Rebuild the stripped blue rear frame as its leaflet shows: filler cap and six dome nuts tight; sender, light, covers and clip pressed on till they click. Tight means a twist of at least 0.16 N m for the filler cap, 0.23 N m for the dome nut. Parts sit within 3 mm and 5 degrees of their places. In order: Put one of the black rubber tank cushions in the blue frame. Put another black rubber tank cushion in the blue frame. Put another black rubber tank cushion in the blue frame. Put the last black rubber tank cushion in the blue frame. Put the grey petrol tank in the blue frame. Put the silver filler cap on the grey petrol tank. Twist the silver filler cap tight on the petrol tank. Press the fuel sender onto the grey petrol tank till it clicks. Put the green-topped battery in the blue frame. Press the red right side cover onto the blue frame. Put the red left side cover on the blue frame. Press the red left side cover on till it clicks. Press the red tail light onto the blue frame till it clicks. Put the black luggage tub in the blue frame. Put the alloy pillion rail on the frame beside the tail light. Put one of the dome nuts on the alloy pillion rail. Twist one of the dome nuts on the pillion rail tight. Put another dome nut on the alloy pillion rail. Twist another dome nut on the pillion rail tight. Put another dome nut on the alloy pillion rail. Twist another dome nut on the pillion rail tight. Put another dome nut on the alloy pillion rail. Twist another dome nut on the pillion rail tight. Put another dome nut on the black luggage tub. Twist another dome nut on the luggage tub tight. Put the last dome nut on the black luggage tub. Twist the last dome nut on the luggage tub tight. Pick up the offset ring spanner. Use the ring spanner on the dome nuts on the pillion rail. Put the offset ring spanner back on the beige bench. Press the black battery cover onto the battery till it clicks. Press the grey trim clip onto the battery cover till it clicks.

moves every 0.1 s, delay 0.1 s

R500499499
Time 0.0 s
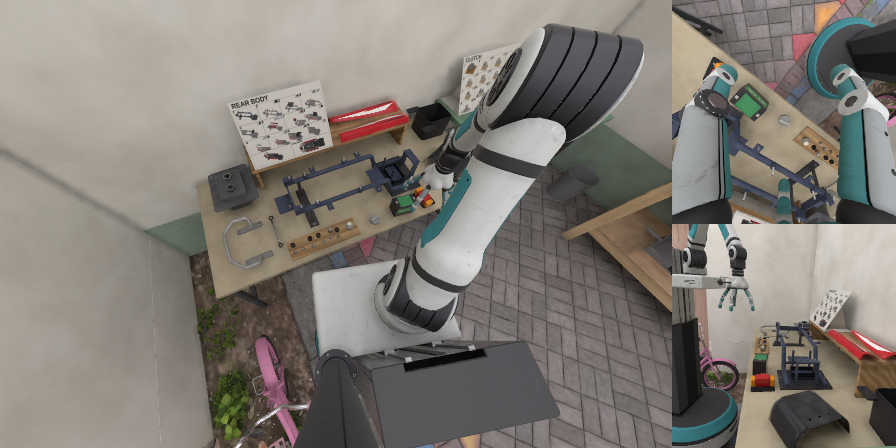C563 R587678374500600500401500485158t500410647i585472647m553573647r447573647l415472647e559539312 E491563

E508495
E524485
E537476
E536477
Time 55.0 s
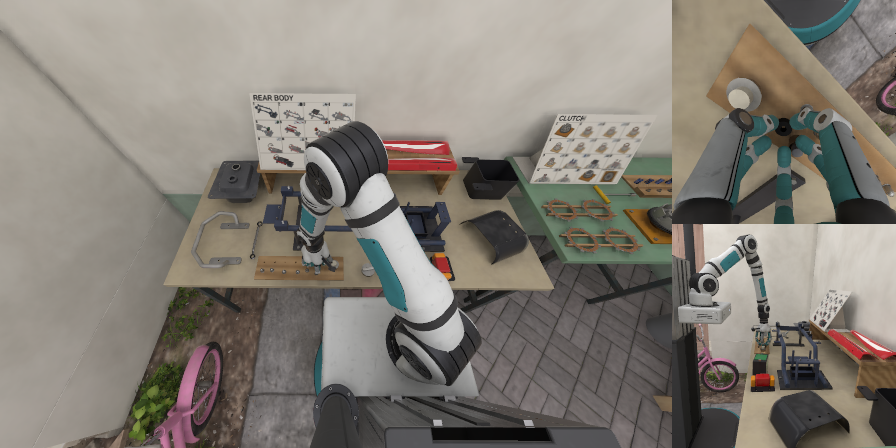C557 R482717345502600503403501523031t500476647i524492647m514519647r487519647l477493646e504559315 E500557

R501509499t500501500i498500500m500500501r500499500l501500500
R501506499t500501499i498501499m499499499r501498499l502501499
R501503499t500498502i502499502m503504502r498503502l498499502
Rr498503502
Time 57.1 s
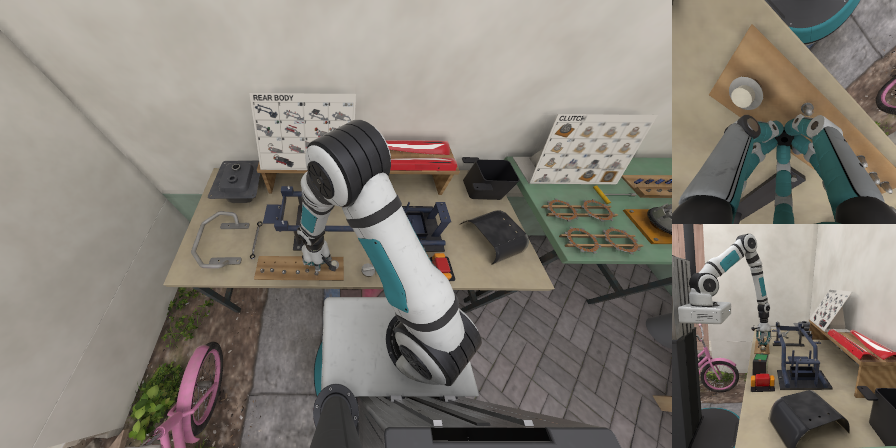C557 R482710345502600504403501523017t500485646i515495646m510514646r489513646l484495646e507553311 E500557

R507440502
R508438502
R508437502
R510440504
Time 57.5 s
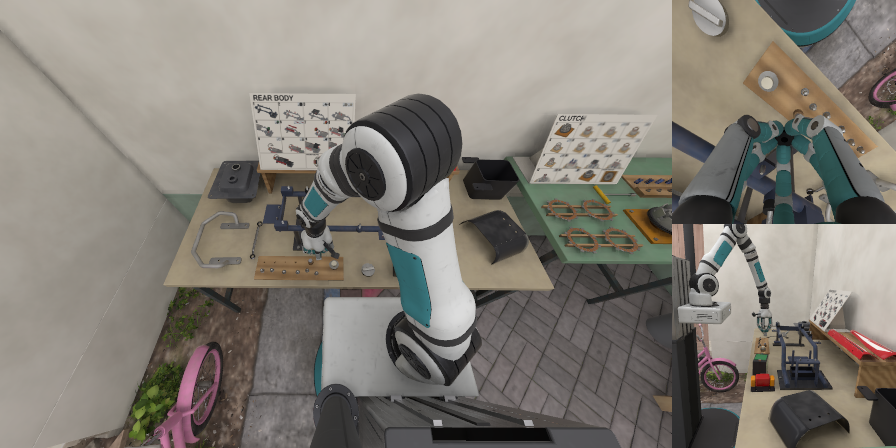C557 R485687346502600504403501523017t500485646i515495646m510514646r489513646l484495646e517542300 E500557

R518449508
R526461513
R537475521499501500500
R546487527
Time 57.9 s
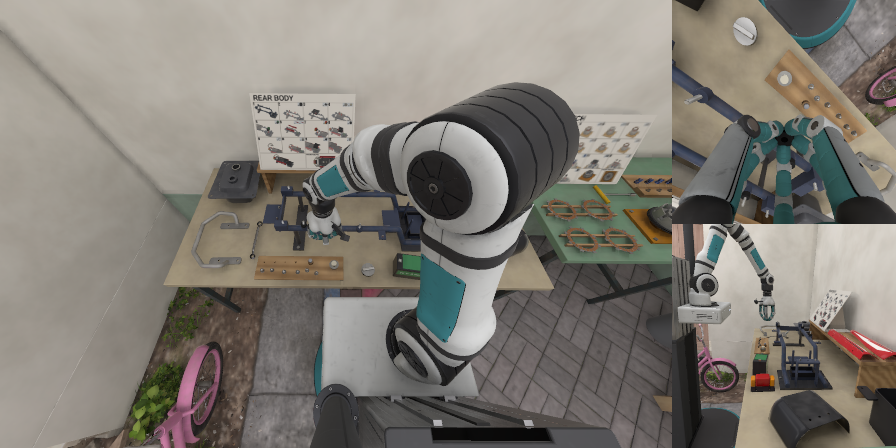C557 R493667351501600504403501523017t500485646i515495646m510514646r489513646l484495646e530533288 E500557

R551495530500501499500i489505493l514502492
R552499530
R546502526500501499500
R538504521
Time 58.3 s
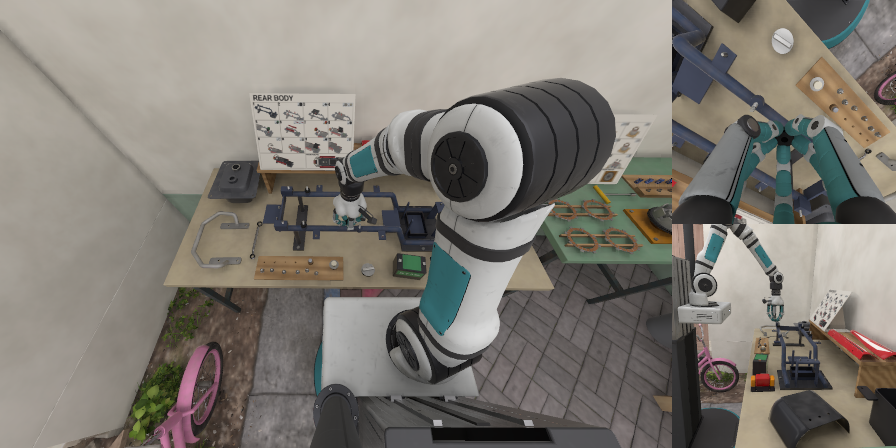C557 R514666363502600503403501524017t500485646i515495646m510514646r489513646l485495646e536533290 E500557

R525507514501501500500
R514509507
R506509502
R503507500
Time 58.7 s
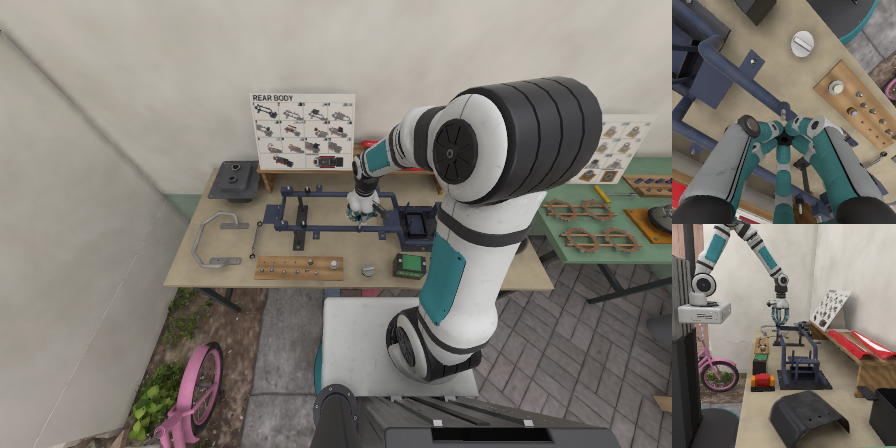C557 R523669368501600503403501525017t500485646i515495646m510514646r489513646l485495646e539534295 E500557

R501503499
hold
hold
hold
hold
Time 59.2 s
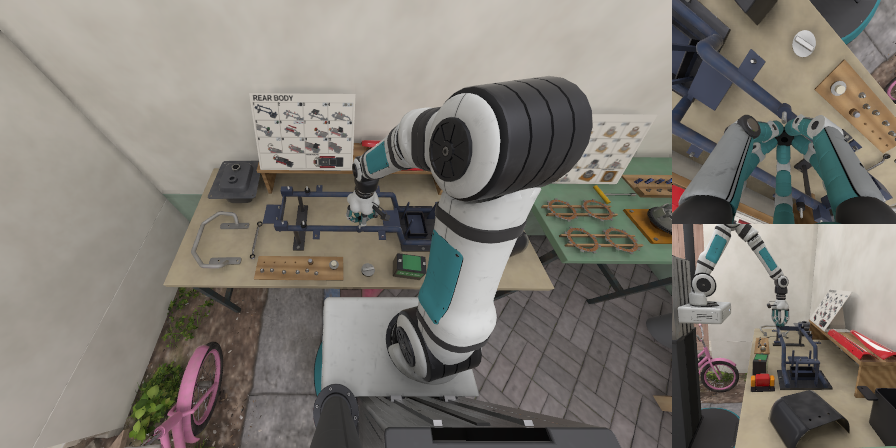C557 R523670368502600503403501525017t500485646i515495646m510514646r489513646l485495646e538535297 E500557

R503505499
R504510499
R503511499
R501509499
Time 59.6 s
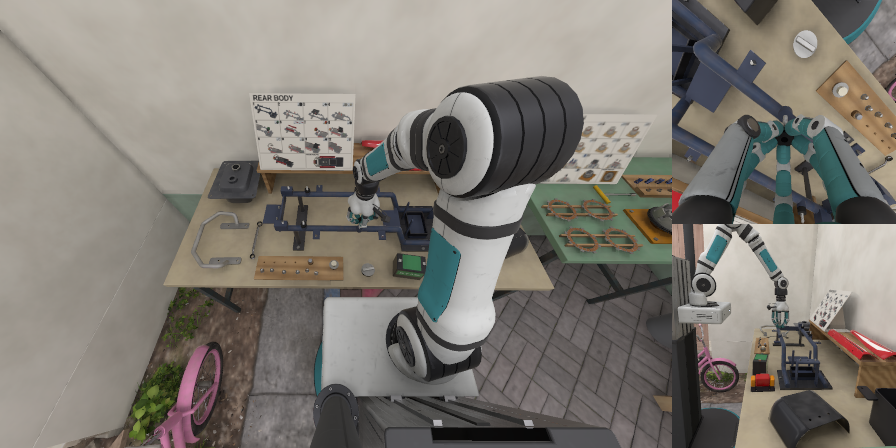C557 R524673368502600503403501525017t500485646i515495646m510514646r489513646l485495646e538536298 E500557

R501505498
Ri489505494m491488492r509491493l513503493
hold
hold
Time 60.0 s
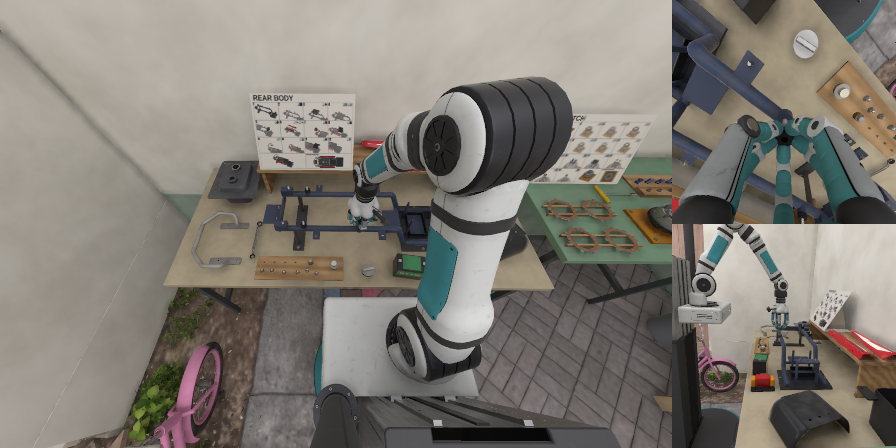C557 R524675368502600503403501525017t500485646i515495646m510514646r490513646l485495646e538536300 E500557

hold
R501501500
R501504500
R501505500
R501505499
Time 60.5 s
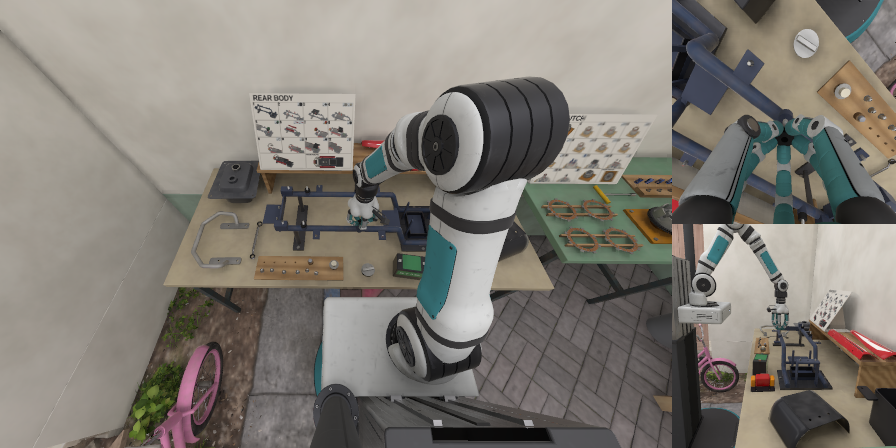C557 R524676368502600503403501525017t500485646i515495646m510514646r490514646l485495646e538537301 E500557

hold
hold
hold
R501505499
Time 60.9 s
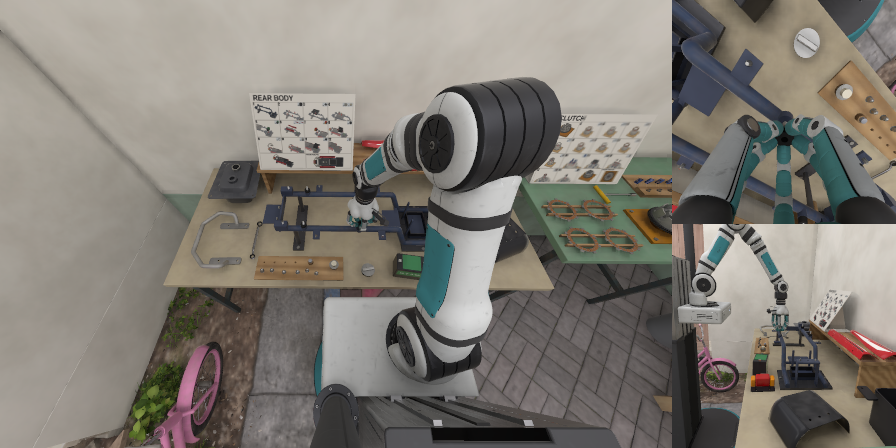C557 R524678368502600503403501525017t500485646i515495646m510514646r490514646l485495646e537537302 E500557

R501511499
R501512499
R501510499
R501507499
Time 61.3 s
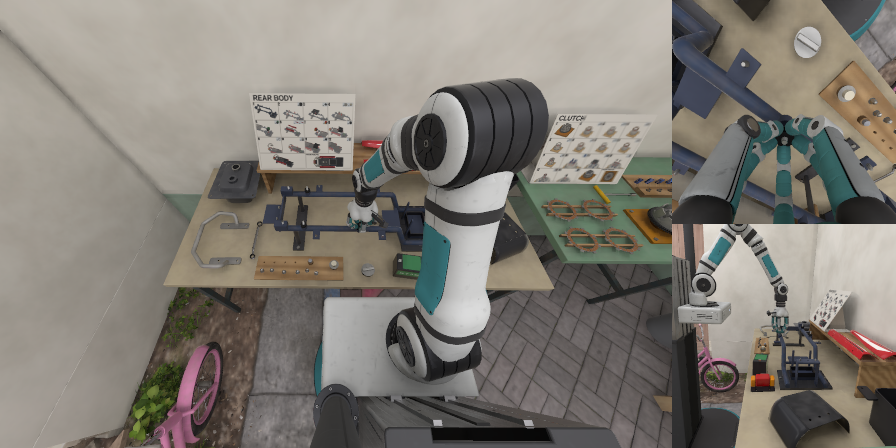C557 R524682368502600503403501525018t500485646i516495646m510514646r489514646l485495646e537539305 E500557

R501505499
hold
hold
hold
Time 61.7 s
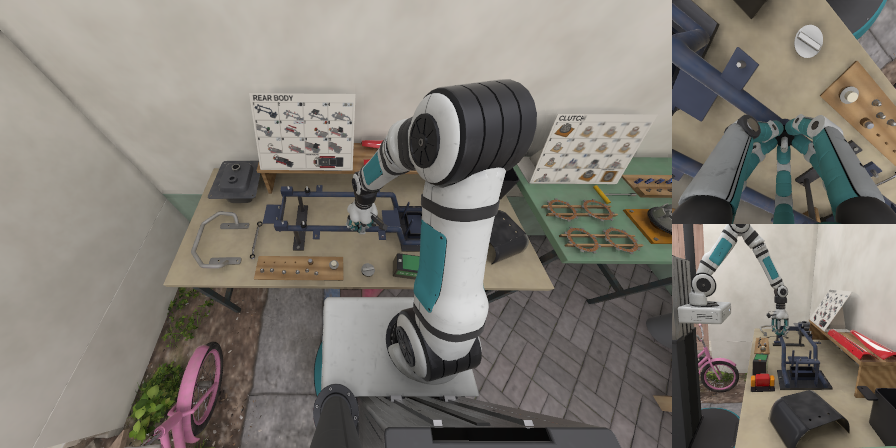C557 R524684368502600503403501525018t500485646i516495646m510514646r489514646l485495646e536540306 E500557

Rt500505498i494503497m495494497r505495497l507501497
Rt500501500i499500500m500499500r500499500l501500500
Rt500499500i501500500m500501500r500501500l499500500
Rm500500499
Rt500499499i501500499m500500499r500500499l500500499
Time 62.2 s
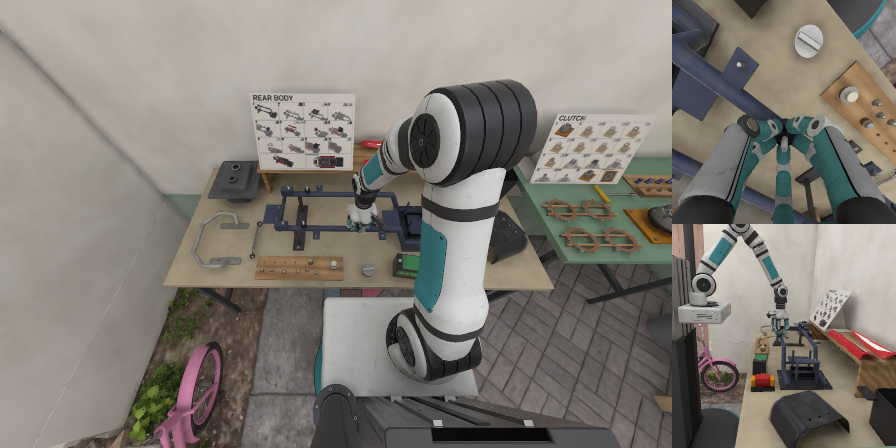C557 R524684368502600503403501525021t500483647i517494647m511516647r488516647l483495647e536540306 E500557

Rm501501499r500501499l499499499
Rt500495499i505499499m503504499r497504499l495498499
Rt500491500i509497500m506508500r495508500l491497500
Rt500489500i510497500m506509500r494509500l490496500
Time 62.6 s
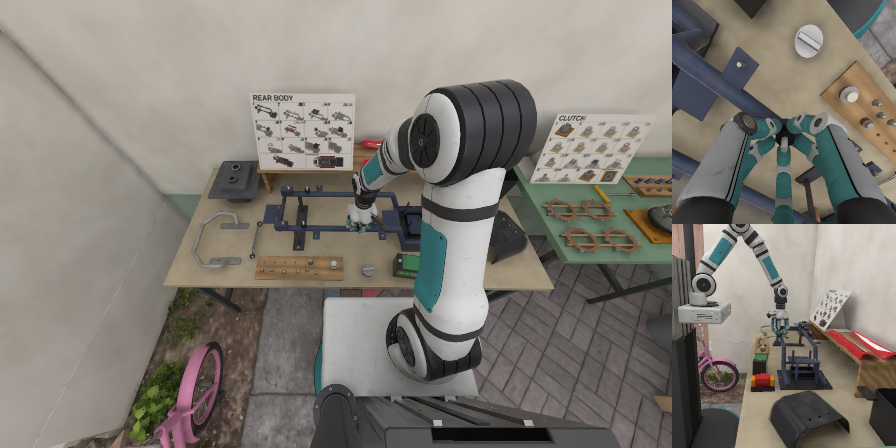C557 R524684368502600503403501525030t500478646i522493646m514519646r486519646l479493646e536540306 E500557

Rt500491501i508497501m504506501l492497501
hold
hold
Ri501500500
hold
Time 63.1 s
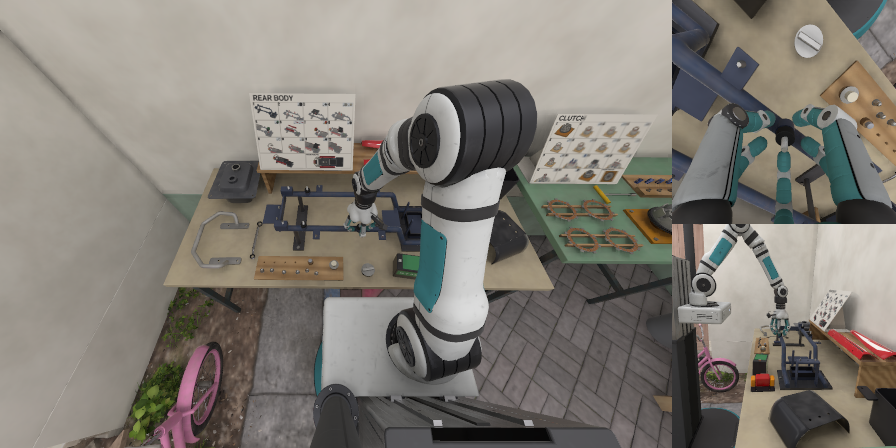C557 R524684368502600503403501525046t500469647i529490647m518525647r481525646l471491647e536540306 E500557

R501498499
hold
R501496499
R501492499
R501485499
